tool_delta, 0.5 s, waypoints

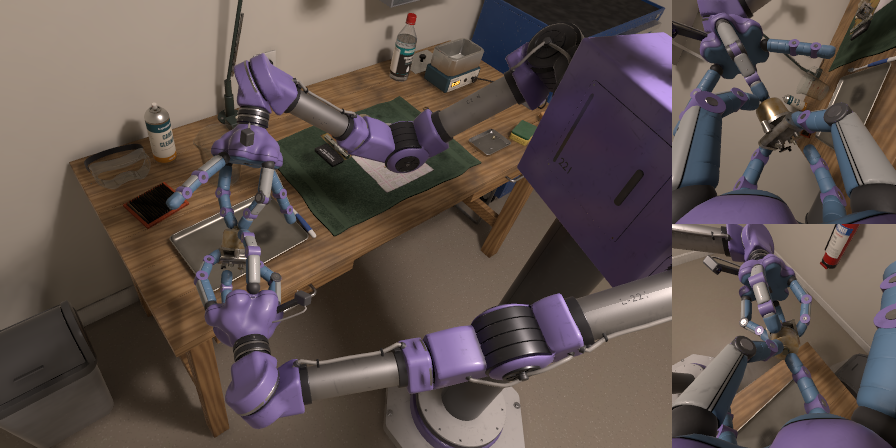R -117 695 607, -8 67 -74, -75 45 48, 11, tips 0 -15 178, 146 0 157, 0 16 179, -146 0 157. L -118 743 551, -27 1 96, 91 32 25, 38, tips 0 25 175, 60 0 179, -2 -32 179, -59 0 178. Camera 993, 8 75 66, 99 -10 0

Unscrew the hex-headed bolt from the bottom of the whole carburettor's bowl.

R500501514499500500492t500507501i500500500m500499500r500500500 L506501505499501502485t500473484i500500500m503553458r500500500
